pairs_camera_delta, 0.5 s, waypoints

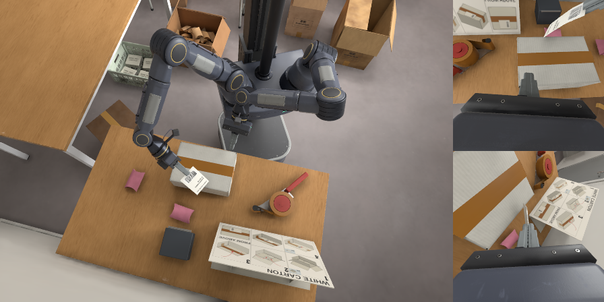R -161 84 1045, 60 63 50, 48 22 -85, 0. L 22 -20 1122, -23 87 43, -94 -31 13, 0. Base. Camera 1226, -1 -35 -94

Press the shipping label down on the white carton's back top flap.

R: position x=+18 y=-104 z=+44 rotation rx=-13.0 ry=+4.6 rz=-29.9 grip=-1 | L: position x=+1 y=+0 z=+0 rotation rx=-0.1 ry=+0.1 rz=+0.1 | base forward=+0 left=+0 turn_left=+0.0
